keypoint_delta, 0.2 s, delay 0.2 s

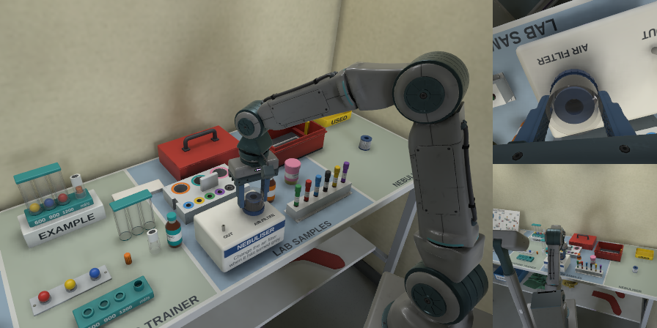R 23 614 723, 0 100 -1, -92 -1 -40, 52. Camera 736, 1 57 82, 100 -1 0

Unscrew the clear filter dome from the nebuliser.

R496500495447499532553500471
